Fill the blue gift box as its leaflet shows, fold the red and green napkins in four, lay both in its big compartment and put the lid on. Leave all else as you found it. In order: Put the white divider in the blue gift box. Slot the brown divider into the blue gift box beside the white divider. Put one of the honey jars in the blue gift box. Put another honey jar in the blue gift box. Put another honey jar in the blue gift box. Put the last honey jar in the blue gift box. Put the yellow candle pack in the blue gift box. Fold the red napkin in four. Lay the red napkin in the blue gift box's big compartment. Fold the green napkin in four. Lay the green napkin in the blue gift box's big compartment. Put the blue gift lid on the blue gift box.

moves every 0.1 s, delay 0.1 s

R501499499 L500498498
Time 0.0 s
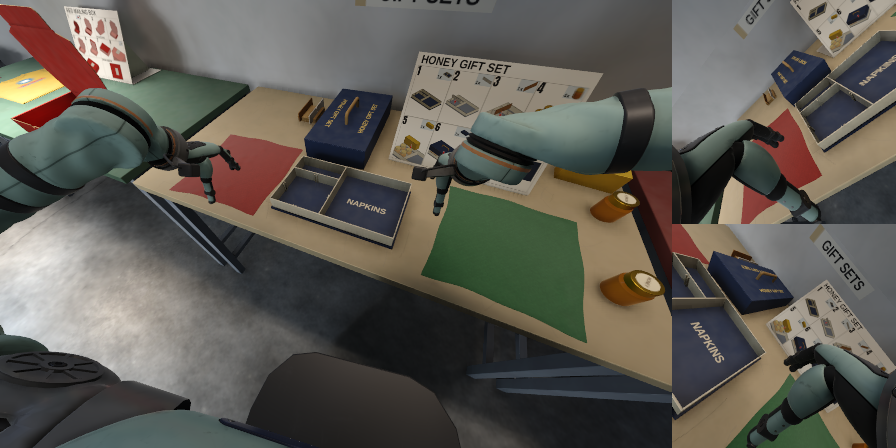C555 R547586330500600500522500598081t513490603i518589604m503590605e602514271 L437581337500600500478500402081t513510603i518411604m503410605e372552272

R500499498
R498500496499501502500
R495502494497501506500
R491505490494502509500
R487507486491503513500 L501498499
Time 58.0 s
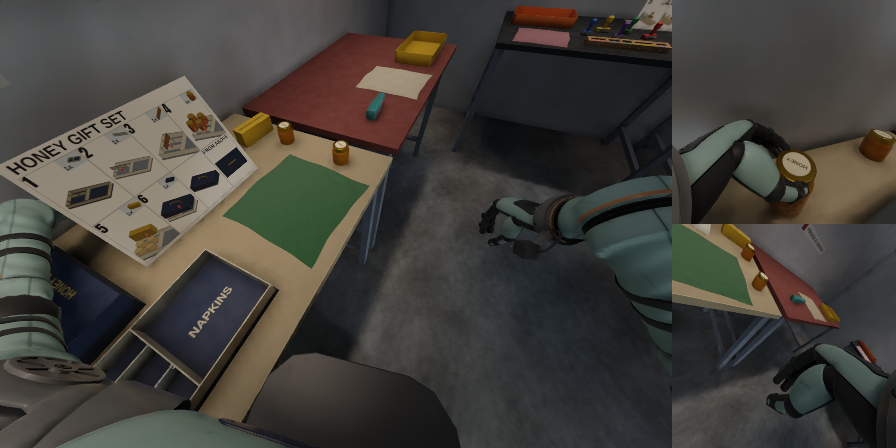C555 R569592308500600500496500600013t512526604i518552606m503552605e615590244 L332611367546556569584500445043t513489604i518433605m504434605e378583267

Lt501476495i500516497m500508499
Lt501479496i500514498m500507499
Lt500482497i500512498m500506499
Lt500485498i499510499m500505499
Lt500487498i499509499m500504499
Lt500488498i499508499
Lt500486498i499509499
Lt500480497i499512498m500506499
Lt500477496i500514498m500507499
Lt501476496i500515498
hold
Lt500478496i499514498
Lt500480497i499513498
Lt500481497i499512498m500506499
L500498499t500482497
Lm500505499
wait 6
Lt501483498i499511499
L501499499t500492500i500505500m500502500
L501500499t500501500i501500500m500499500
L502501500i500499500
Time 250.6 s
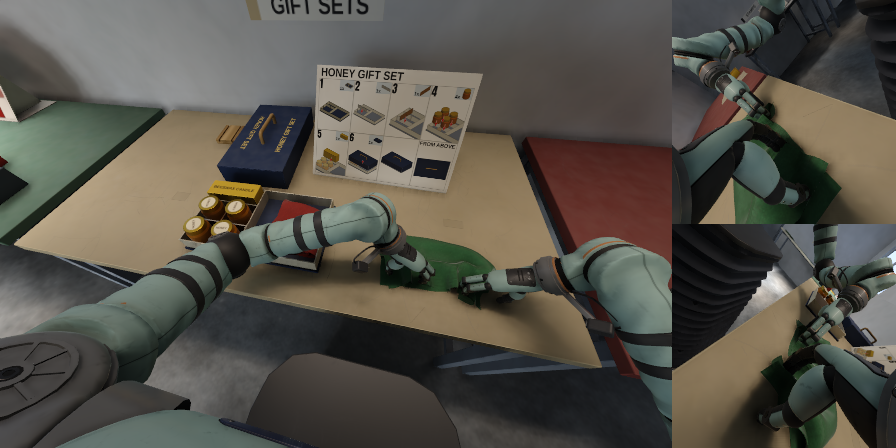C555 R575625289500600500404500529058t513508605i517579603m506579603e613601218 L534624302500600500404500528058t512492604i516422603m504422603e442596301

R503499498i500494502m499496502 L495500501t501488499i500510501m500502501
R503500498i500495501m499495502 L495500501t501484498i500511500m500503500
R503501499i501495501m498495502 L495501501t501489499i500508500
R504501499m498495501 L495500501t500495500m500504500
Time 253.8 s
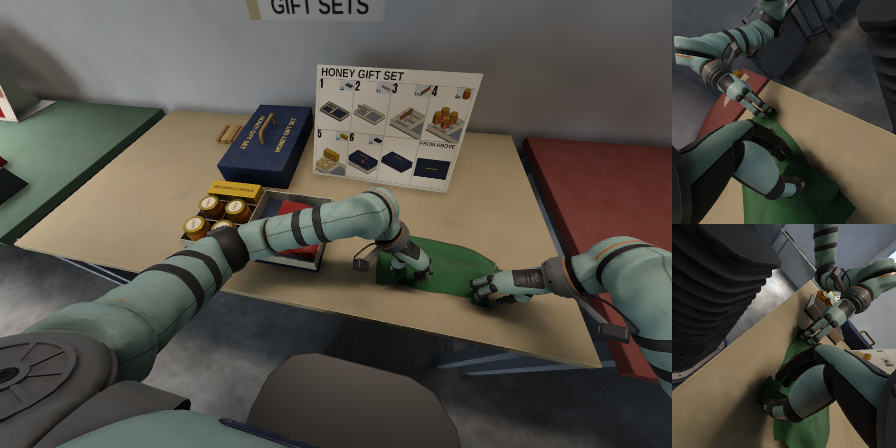C555 R574620287500600500404500528026t513520604i518558605m504559605e615598216 L534620300500600500404500528029t513481604i518440605m504439605e442594303

Lt499504501i500498501m500500501
hold
R499499500t500502500i500499500 L500500500t500502500i500499500m499500500
R498502500t500507498i500496499m500498499 L501503500499501499500t501493499i500505499m500503499
R498503499t500503500i500498500m500498500 L502504500t500498500i500503500m500503500
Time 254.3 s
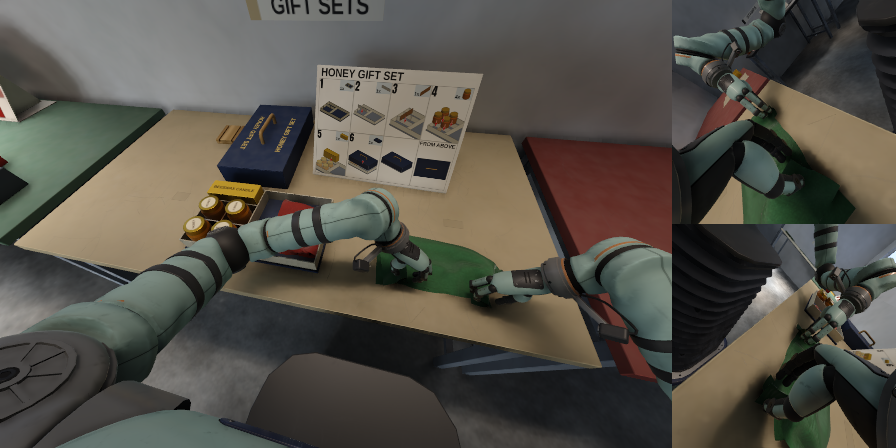C555 R574621287500600500404500529027t513520605i518559605m504560605e615599216 L534620300500600500404500528027t513480604i518441605m503441605e442594303

Rt500504499i500498500m500499500 Lt500494499i500504499m500502499
Rt501509498i499495499m500498500 Lt501486496i500509498m500505498
Rt500501500i500499500m499500500 Lt500501500i500499500m500501500
Rt500505499i500496499m500498500 Li500497501m500499501
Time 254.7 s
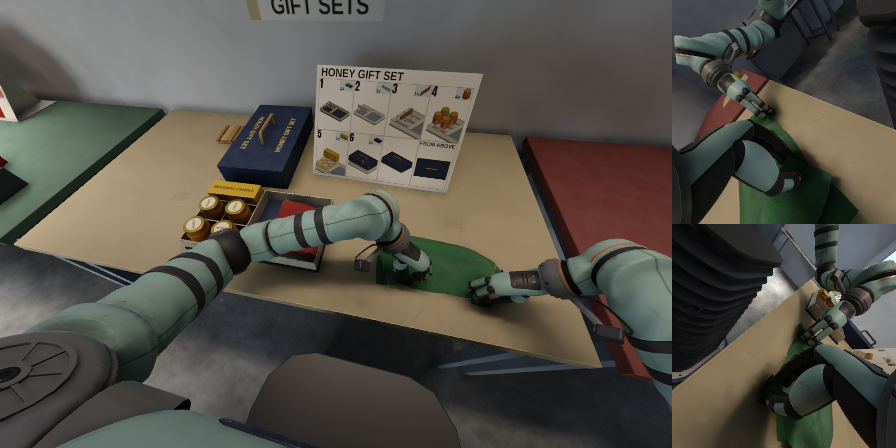C555 R574622287500600500404500529019t513525604i518556605m504558605e614599216 L535621300501600499404501529016t513473603i518446604m503444604e443595303

Rt499497502i500500501 Lt499505502i500498501m500500501
Rt499501501i500497501m500496501 Lt500499501i500502500m500504500
Rt500501501m500496501 Li500504500m500505500
Rt500504500i500495500m500495500 Lt500496500i500503500m500505500
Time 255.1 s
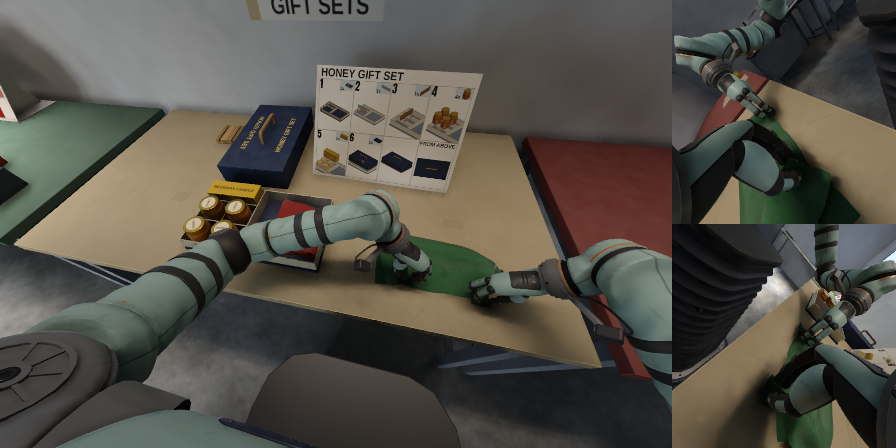C555 R574622287500600500404500529015t513527604i518554605m504556605e614599216 L535621300501600499404501529017t513475604i518446605m503445605e443595303

Rt500505500i500494500m500494500 Lt500496500i500503500m500504500
Rt500505500i500494500m500494500 Li500504500m500505500
Rt500505500i500494500m500495500 Lt500497500m500505500
Rt500505500i500494500m500494500 Lt500497500i500504500m500505500
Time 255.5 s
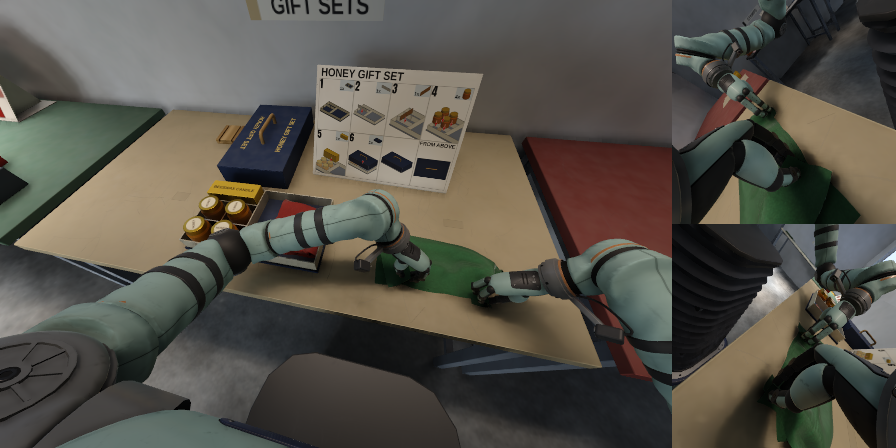C555 R574622287500600500404500529004t513531605i518548606m503549606e614599216 L535621300501600499404501529008t513471604i518450605m503451605e443595303

Rt500505500i500493499m500494500 Lt500496500i500504500m500505500
Rt500506500i500493498m500494500 Li500504500m500505500
Rm500493499 Lt499496500i500504500m500505500
Rt500509497i499494498m500496498 Lt500495500i500505500m500506500
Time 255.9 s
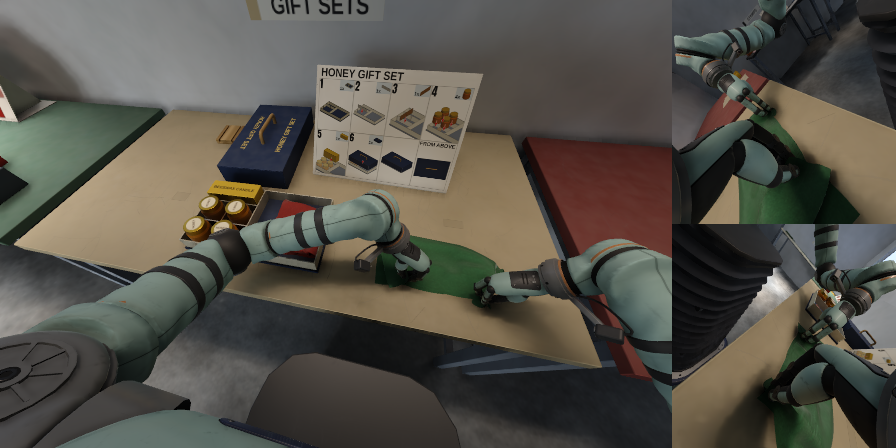C555 R574622287500600500404500529000t513532606i518543606m503544607e614599216 L535621300501600499404501529000t513468605i518454605m503457606e443595303

Rt501520494i498488495m501492496 Lt500494500i500505500
Rt502528489i497483492m501489494 Lt500497499i500506499
Rt503530488i497481491 Lt500491497m501505497
Lt501481494i499510496m501508496
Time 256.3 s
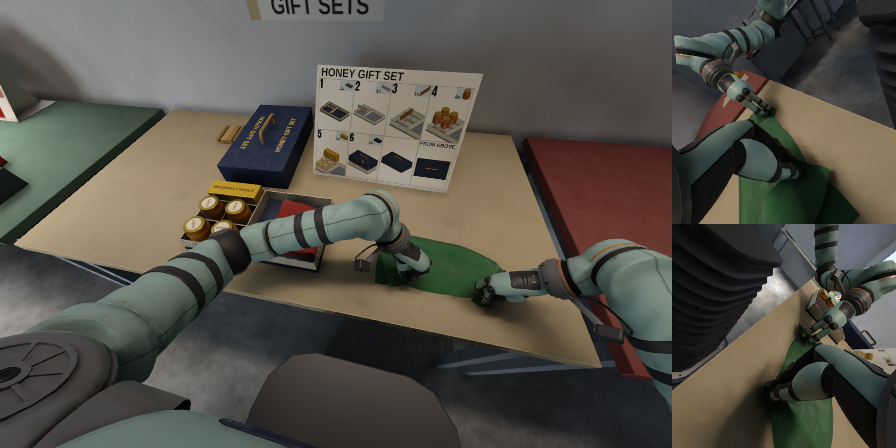C555 R574622287500600500404500529000t512534606i518542606m503543607e614599216 L535621300501600499404501529000t513469606i518457606m503459607e443595303

Lt502473489i498514493m501510494
Rm503491495 Lt503471488i498515493m501511494
hold
hold
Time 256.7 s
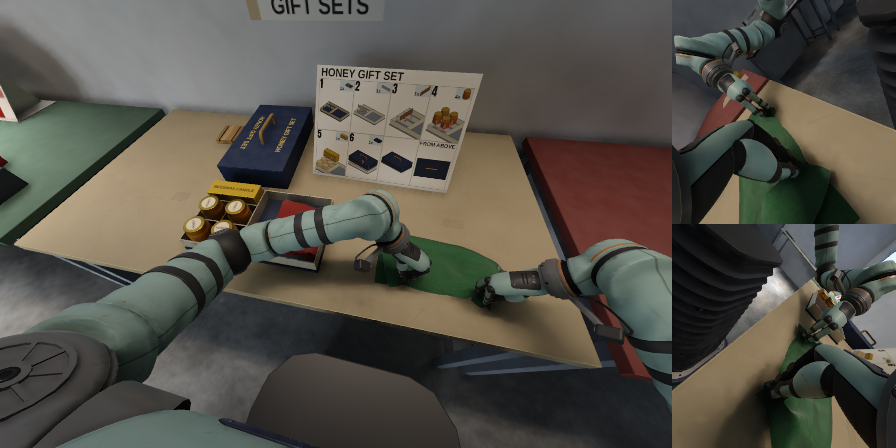C555 R574622287500600500404500528000t513536606i519541605m502540606e614599216 L535621300501600499404501529000t513468606i517458605m504458608e443595303

Lt503473488i499515493
hold
hold
hold
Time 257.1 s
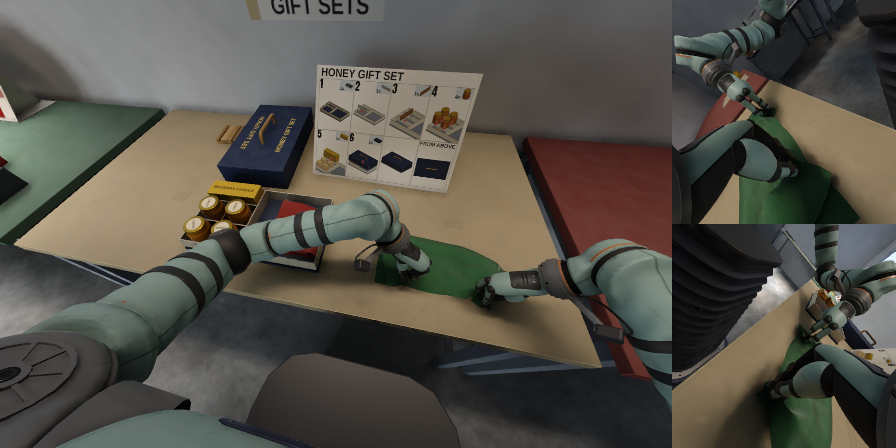C555 R574622287500600500404500528000t513536606i519541605m502540606e614599216 L535621300501600499404501529000t513467606i518458605m503459607e443595303

R500490500 L498490500
R502481501 L497481502
R502478501 L497478502
R502480500 L498480502
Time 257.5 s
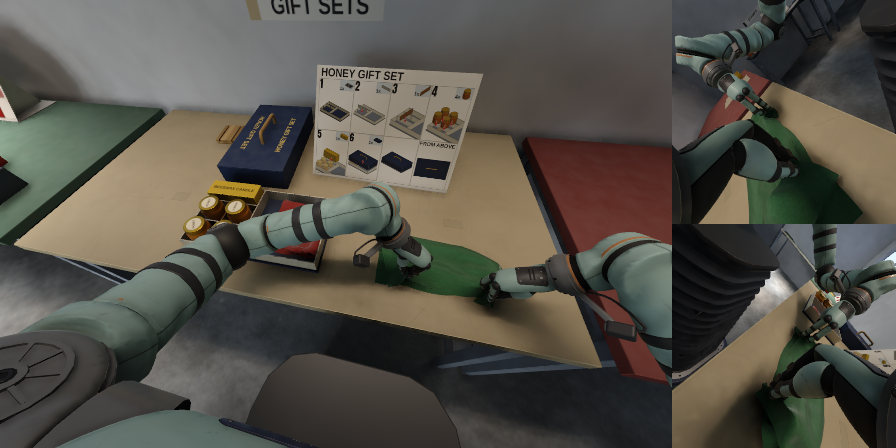C555 R575617287500600500404500528000t513536606i519541605m502540606e616596217 L534617301501600500404501529000t513467606i518458605m503459607e442593304

R501487500 L499488501
L499495499
hold
hold
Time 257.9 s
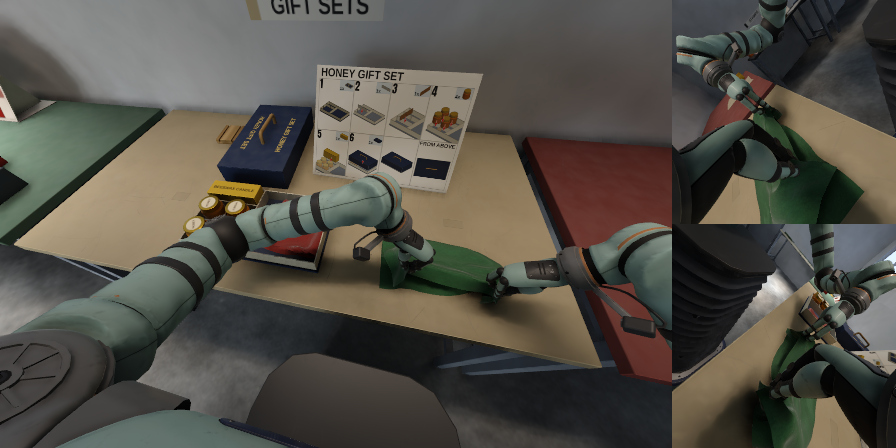C555 R575613288500600500404500528000t513536606i519541605m502540606e619593219 L534613302501600499404501529000t513467606i518458605m503459607e443589306

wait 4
R500488504e502496509 L500488504
R502477510e506489517 L501477509
R504469514e509481522 L502470513
R505464517e510476524 L503465515
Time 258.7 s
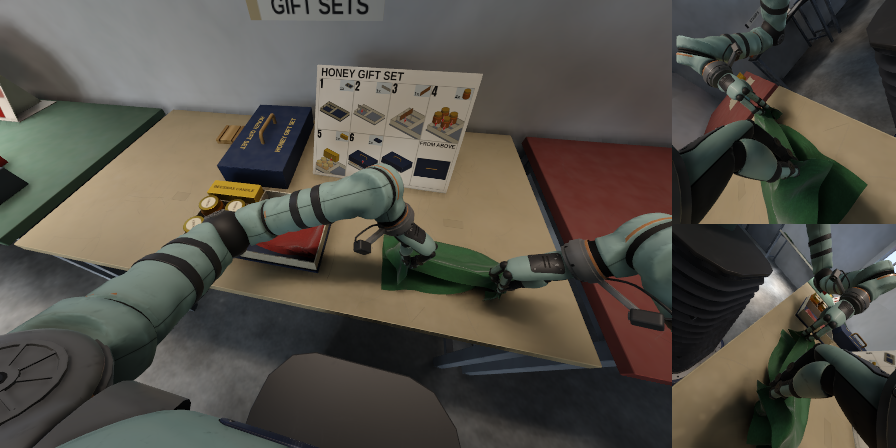C555 R576608290500600500404500528000t513536606i519541605m502540606e620590222 L535608304501600499404501529000t513467606i518458605m503459607e443586309

R505462517e509474525 L503462516
R505463516e507475524 L502463515
R504469514 L502470512
R502476510 L501477509
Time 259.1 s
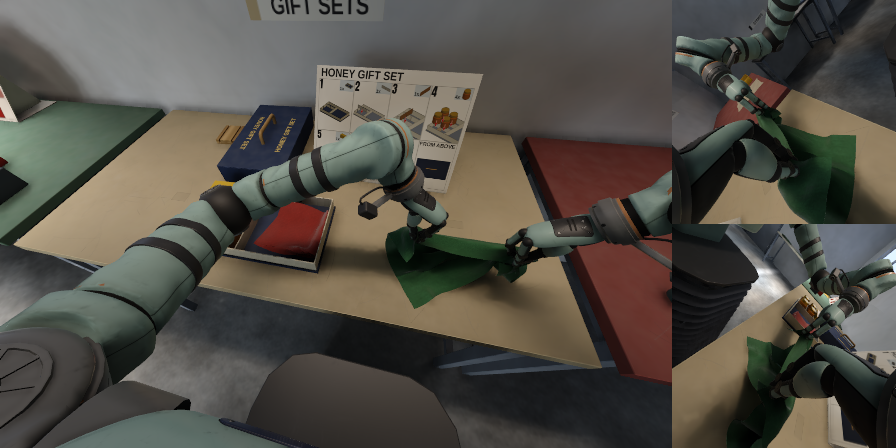C555 R579593297500600500404500528000t513536606i519541605m502540606e624579232 L536593311500600499404501529000t513467606i518458605m503459607e447575314

R501487505 L500487504
hold
R499498499 L499498499
hold
